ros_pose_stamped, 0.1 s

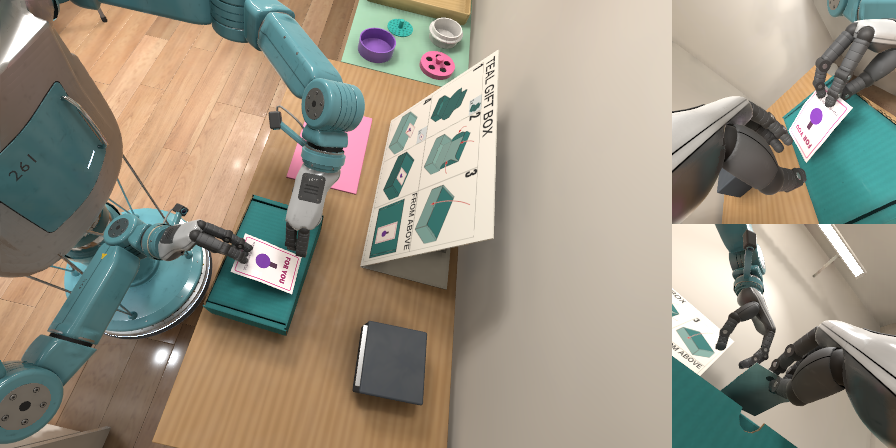R 494 -64 124, 97 -5 -25, 25 -1 97, 0, tips 15 40 124, 26 48 124, 3 52 125. L 582 -9 144, 0 -7 -100, -4 100 -7, 34, tips 15 -22 124, 21 -71 125, 4 -72 125. Base. Camera 631 -239 691, 1 43 -90, 97 21 12
right_pose: {position: {x: 0.4937, y: -0.0645, z: 0.1241}, orientation: {x: 0.572, y: 0.544, z: 0.423, w: 0.445}}
right_gripper: {position: 0.0000}
right_thumb: {thumb_x: 0.0154, thumb_y: 0.0399, thumb_z: 0.1236}
right_index: {index_x: 0.0262, index_y: 0.0476, index_z: 0.1243}
right_middle: {middle_x: 0.0033, middle_y: 0.0519, middle_z: 0.1247}
left_pose: {position: {x: 0.5818, y: -0.0087, z: 0.1436}, orientation: {x: 0.019, y: -0.999, z: 0.036, w: 0.000}}
left_gripper: {position: 0.0341}
left_thumb: {thumb_x: 0.0151, thumb_y: -0.0223, thumb_z: 0.1241}
left_index: {index_x: 0.0212, index_y: -0.0711, index_z: 0.1253}
left_middle: {middle_x: 0.0041, middle_y: -0.0718, middle_z: 0.1250}
base: {forward: 0.0000, left: 0.0000, turn_left: 0.000}

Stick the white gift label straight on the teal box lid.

right_pose: {position: {x: 0.4873, y: -0.0643, z: 0.1077}, orientation: {x: 0.579, y: 0.550, z: 0.414, w: 0.436}}
right_thumb: {thumb_x: 0.0189, thumb_y: 0.0664, thumb_z: 0.1111}
right_index: {index_x: 0.0195, index_y: 0.0337, index_z: 0.1169}
right_middle: {middle_x: 0.0046, middle_y: 0.0410, middle_z: 0.1183}
left_pose: {position: {x: 0.5807, y: -0.0184, z: 0.1386}, orientation: {x: 0.019, y: -0.999, z: 0.036, w: 0.000}}
left_gripper: {position: 0.0340}
left_thumb: {thumb_x: 0.0152, thumb_y: -0.0222, thumb_z: 0.1242}
left_index: {index_x: 0.0219, index_y: -0.0712, index_z: 0.1253}
left_middle: {middle_x: 0.0040, middle_y: -0.0722, middle_z: 0.1250}
base: {forward: 0.0001, left: 0.0000, turn_left: 0.000}
